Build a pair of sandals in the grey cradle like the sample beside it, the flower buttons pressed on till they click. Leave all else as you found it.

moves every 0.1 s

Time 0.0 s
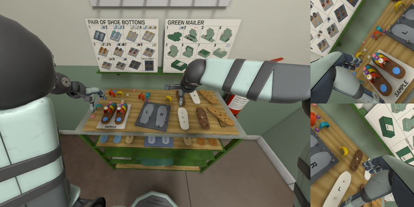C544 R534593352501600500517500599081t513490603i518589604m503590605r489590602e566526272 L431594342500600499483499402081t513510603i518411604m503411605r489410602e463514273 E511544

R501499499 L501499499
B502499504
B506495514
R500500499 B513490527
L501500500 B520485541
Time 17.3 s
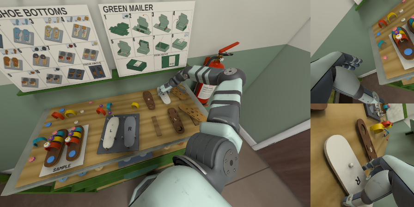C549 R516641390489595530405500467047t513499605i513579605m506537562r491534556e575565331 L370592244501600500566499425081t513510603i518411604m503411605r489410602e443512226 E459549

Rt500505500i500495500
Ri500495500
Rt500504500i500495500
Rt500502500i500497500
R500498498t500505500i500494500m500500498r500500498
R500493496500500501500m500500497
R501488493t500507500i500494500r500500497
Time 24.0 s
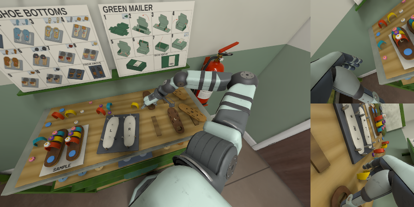C549 R493630354488594531406499465056t512493604i513585605m506537562r491534555e583568326 L370592244501600500566499425081t513510603i518411604m503411605r489410602e442512226 E459549

R547499541504492501500e515531491
R548499539503492501500
R551499537503492500500
R553498535504492500500
R546497529504493501500
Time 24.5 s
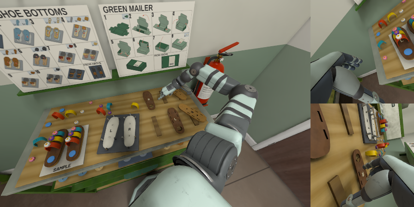C549 R519630375480592533413498451056t512493604i513585605m506537562r491534555e589578323 L370592244501600500566499425081t513510603i518411604m503411605r489410602e442512226 E459549

R530498519502495500500
R517499511501497499500e493478503
R514499508502498499500e496475500
R517497508502498500500e498477499
R518499507501498500500e496483501
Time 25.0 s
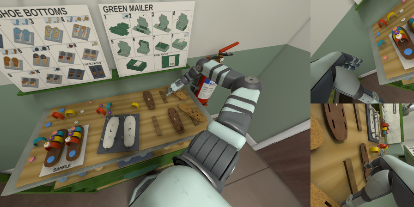C549 R531629383477591534416499446056t512493604i513585605m506537562r491534555e587568324 L370592244501600500566499425081t513510603i518411604m503411605r489410602e443512226 E459549

R516500507501498500500e492487503
R516501510501498500500e492486504
R520505519501498501500e484489510
R523510527501497501500e476496517
R515514525501497500500e476506518
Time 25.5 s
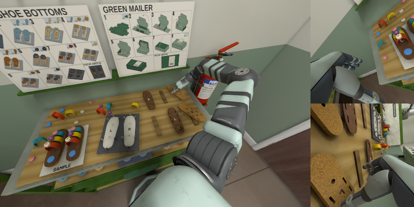C549 R541632392474590534418498442056t512493604i513585605m506537562r491534555e579563328 L370592244501600500567499425081t513510603i518411604m503411605r489410602e442512226 E459549

R503514518e482511514
R499509509
hold
hold
hold
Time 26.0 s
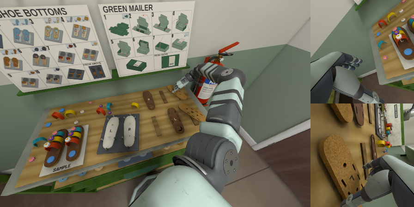C549 R541636397474590534419499441056t512493604i513585605m506537562r491534555e575565331 L370592244501600500567499425081t513510603i518411604m503411605r489410602e442512226 E459549

hold
hold
R499499498
hold
hold
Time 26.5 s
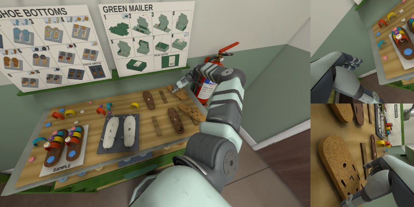C549 R541636397474590534419499441056t512493604i513585605m506537562r491534555e575565331 L370592244501600500566499425081t513510603i518411604m503411605r489410602e442512226 E459549

hold
R500508497
R500515497501499500500t500502500i500498500
R500512497t500505500i500495500
Rt500505500i500495500
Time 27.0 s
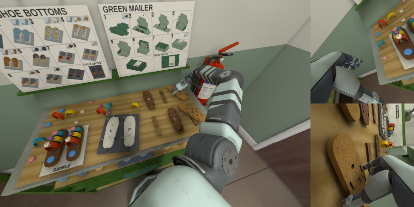C549 R541641397473590534420499440050t512496605i513582605m506537562r491534555e575568332 L370592244501600500567499425081t513510603i518411604m503411605r489410602e442512226 E459549

Rt500505500i500495500
Rt500505500i500495500
Rt500505500i500495500
Rt500505500i500495500
Rt500505500i500495500
hold
Rt501512500i501488500m500500498r500500498
Rt501520499i501480499m500500497
Rt501521499i501479499r500500497
Rt501522499i501478498m500500497
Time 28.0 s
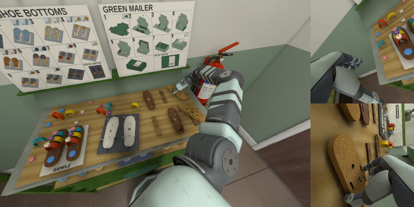C549 R541641397473590534420499440039t512503604i512574605m506537560r491534553e575568332 L370592244501600500567499425081t513510603i518411604m503411605r489410602e442512226 E459549

Ri502478498m500500497r500500498
Rr500500498
Rm500500497r500500498
hold
R500498498m500500498r500500498
R500493498m500500498r500501498
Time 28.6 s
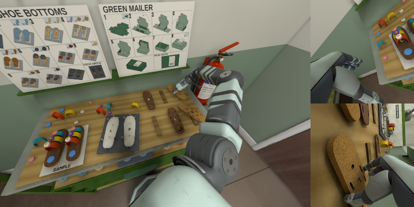C549 R541640397473590534420499440039t512503605i513573605m506537555r492534550e575568332 L370592244501600500567499425081t513510603i518411604m503411605r489410602e442512226 E459549

R498487497
R492480491500501500500
R485477484m500501499r500501498e508476489
R476481473500503500500e512472484
R468488464500505499500e511471482
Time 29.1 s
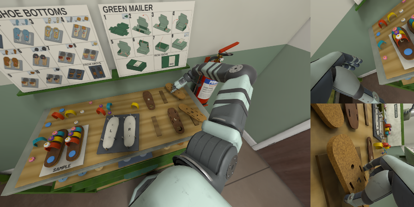C549 R535632391474590535418499442040t512503605i513573605m506538553r491536547e579558327 L370592244501600500567499425081t513510603i518411604m503411605r489410602e442512226 E459549

R462493458500506500500e506470482
R459494455500507500500e497467485
R457495454500508500500e487465489
R456495454500509500500e477463493
R455496454500509501500e466464496
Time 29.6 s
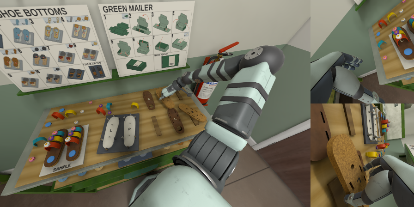C549 R514629369481590539411500455040t512503605i513573605m506538553r491536547e575540320 L370592244501600500567499425081t513510603i518411604m503411605r489410602e442512226 E459549

R454495456500508501500e464470498
R452495460499508501500e468480500
R448495465500509500500e470487504
R445496472500509500500t502523498r500501500e463491507
R443495479500508500500
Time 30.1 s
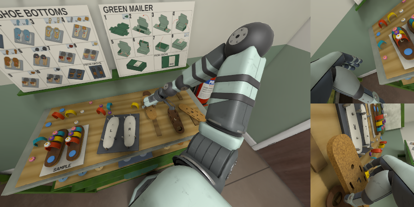C549 R488628350487590541405500470040t512503605i513573605m506538553r491536547e557529320 L370592244501600500567499425081t513510603i518411604m503411605r489410602e443512226 E459549

R442495478500508501500
R443495474500508501500
R447495467500508501500
R451495461500508500500
R455495456500508500500
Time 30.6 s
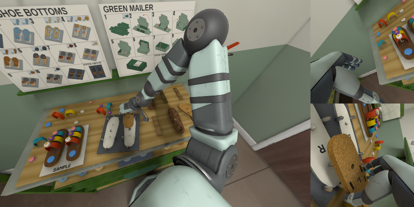C549 R460626334493590542401500484040t513504605i513574605m506538553r491537547e527523315 L370592244501600500567499425081t513510603i518411604m503411605r489410602e443512226 E459549

R458495454500508501500
R460499458500507501500
R461503466500505501500
R472510478500503500500
R487516490
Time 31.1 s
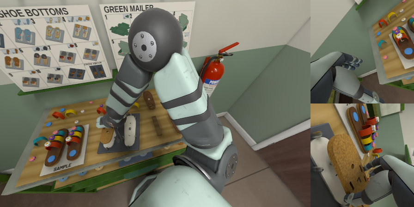C549 R440627316497590544400500494040t513504605i513574605m506538553r491537547e501522297 L370592244501600500567499425081t513510603i518411604m503411605r489410602e444512227 E459549

R497513498
R501505501
R502500500500500501500
hold
hold
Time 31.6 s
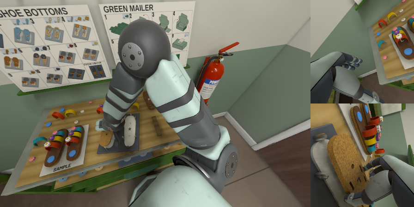C549 R439631315497590543400499494040t513504605i513574605m506538553r491537547e498524297 L370592244501600500566499425081t513510603i518411604m503411605r489410602e443512226 E459549

hold
hold
R502499501
R503499502
hold
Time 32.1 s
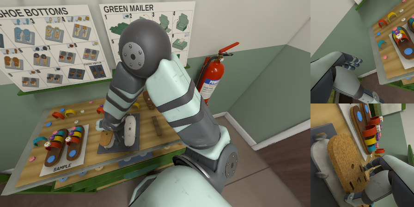C549 R439631315497590543400499494040t513504605i513574605m506538553r491537547e498524297 L370592244501600500566499425081t513510603i518411604m503411605r489410602e443512226 E459549

hold
hold
R502503500500501500500
R503507500
R502511500
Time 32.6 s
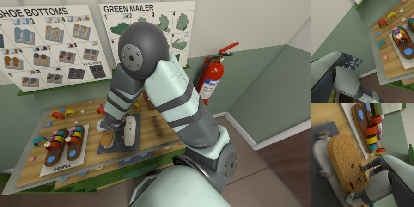C549 R440633316497590543400499495040t513504605i513574605m506538553r491537547e497525298 L370592244501600500567499425081t513510603i518411604m503411605r489410602e443512226 E459549

R502513500
R501513500
R502513499
R503510499
R503508500
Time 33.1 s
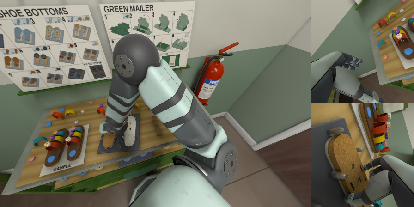C549 R440639315497590544400499495039t512504605i513574605m506538553r491537547e493529299 L370592244501600500566499425081t513510603i518411604m503411605r489410602e443512226 E459549

R503505500
hold
Rt504521499
hold
R503502500t503516499i501483499
R502500500t501506500i500494500
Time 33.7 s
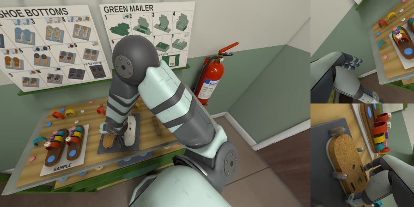C549 R440639316497590544400499495040t511504605i512574605m506538553r491537547e493530300 L370592245501600500566499425081t513510603i518411604m503411605r489410602e443512227 E459549

R501497501499500500500t499500500i500501500
R501496501t500499500
Ri500501500
Rt500499500
Rt500497500i500502500
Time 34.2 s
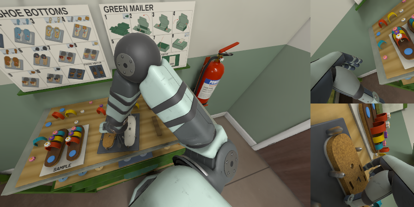C549 R440638316497590543400499495043t511502604i512577605m506538553r491537547e494529300 L370592244501600500567499425081t513510603i518411604m503411605r489410602e443512226 E459549

Rt500495500i500505500m500499503r500499502
Rm500500505r500498505
Rt501498500m500500505r500498505
R501498499m500500505r500498506
R501491499m500499504
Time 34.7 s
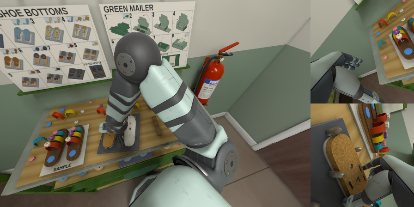C549 R440638315497590543400499495050t512497604i512582605m506537559r492534553e494529300 L370592244501600500567499425081t513510603i518411604m503411605r489410602e443512226 E459549

R504483501500501500500t501499500i500501500m500499504r500500503
R516479506500505500500t500496500i500503500
R529480512499511500500t500496500r500500501
R533488519497519500500t500497500
R531495523496525500500
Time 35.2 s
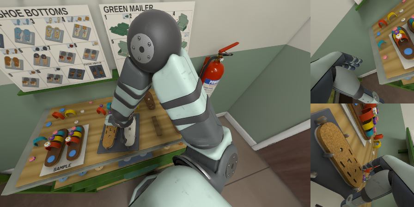C549 R450629322505591540401499516055t512493604i512585605m506536562r492534555e501521297 L370592244501600500567499425081t513510603i518411604m503411605r489410602e443512226 E459549

R529499526497529501500
R528500527497529501500
R530499527497529501500
R533499527497530502500
R537499527498530502500
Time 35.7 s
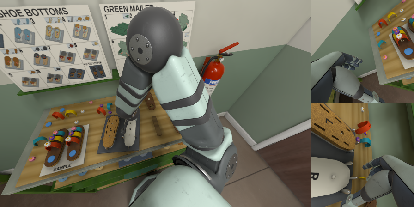C549 R467629336521594527424499564055t512493604i512585605m506536562r492534555e502520296 L370592244501600500566499425081t513510603i518411604m503411605r489410602e443512226 E459549

R540500528498529502500
R543500528498529502500
R547499528498529503500e514501518
R551499527498529503500
R556499526499529503500
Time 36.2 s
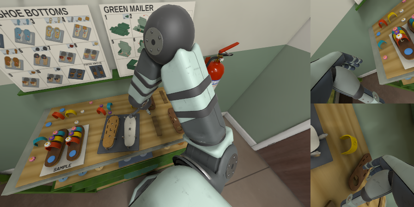C549 R491629350527596510467499594055t512493604i512585605m506536562r492534555e508521303 L370592244501600500566499425081t513510603i518411604m503411605r489410602e443512226 E459549

R559499523500529503500
R561499520500528502500
R564499516500528502500
R566499512500529503500
R566500506501529503500
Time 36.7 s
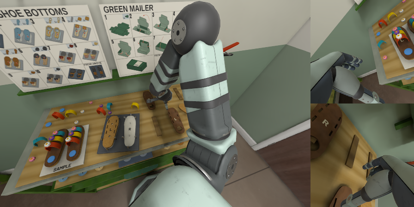C549 R521629359524597497515499599055t512493604i512585605m506536562r492534555e522520311 L370592244501600500566499425081t513510603i518411604m503411605r489410602e443512226 E459549

R566500501501529503500
R566499493501528502500
R563499486502526502500
R555503477502521501500e530500502
R545507473501514501500e526503503
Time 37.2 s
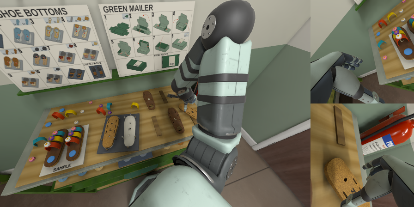C549 R556630353515598490561499579055t512493604i512585605m506536562r492534555e538520314 L370592244501600500566499425081t513510603i518411604m503411605r489410602e443512226 E459549

R528514481500507500500e514508509
R513517492e502513516
R504512498
R500504500
hold
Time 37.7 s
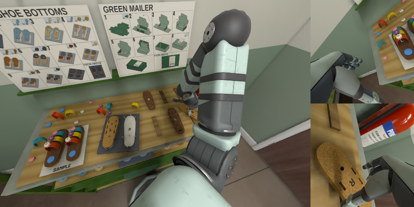C549 R561636349515598489564499577055t512493604i512585605m506536562r492534555e542524318 L370592244501600499566499425081t513510603i518411604m503411605r489410602e443512226 E459549

hold
hold
hold
R499499499
R499499498
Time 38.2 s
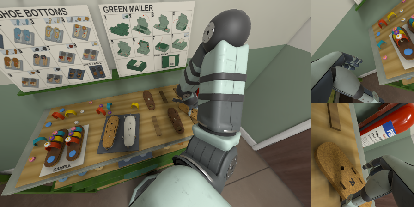C549 R561636349515598489564499577055t512493604i512585605m506536562r492534555e542524318 L370592244501600500567499425081t513510603i518411604m503411605r489410602e443512226 E459549

hold
hold
hold
R501504499501501500500
R502509499t500502500i500498500
R502512499t500505500i500494500
